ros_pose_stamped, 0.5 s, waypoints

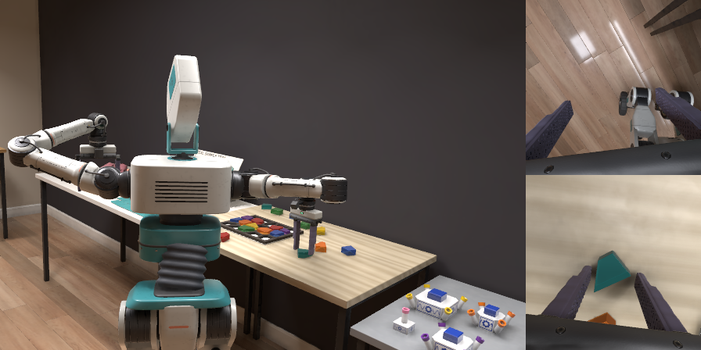R 152 -483 27, -1 -1 -100, 83 56 -1, 67. L 320 320 227, 0 0 -100, 24 -97 0, 128. Base. Camera -1549 9 656, 97 -18 -19, -17 -98 5
right_pose: {position: {x: 0.1521, y: -0.4833, z: 0.0266}, orientation: {x: -0.471, y: -0.882, z: 0.006, w: 0.002}}
right_gripper: {position: 0.0674}
left_pose: {position: {x: 0.3198, y: 0.3198, z: 0.2269}, orientation: {x: 0.993, y: 0.122, z: 0.002, w: 0.001}}
left_gripper: {position: 0.1280}
base: {forward: 0.0000, left: 0.0000, turn_left: 0.000}

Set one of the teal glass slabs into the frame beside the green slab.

right_pose: {position: {x: 0.1521, y: -0.4835, z: 0.0330}, orientation: {x: -0.472, y: -0.882, z: 0.003, w: -0.001}}
right_gripper: {position: 0.0434}
left_pose: {position: {x: 0.3197, y: 0.3198, z: 0.2270}, orientation: {x: 0.993, y: 0.122, z: 0.001, w: -0.001}}
base: {forward: 0.0004, left: 0.0000, turn_left: 0.000}
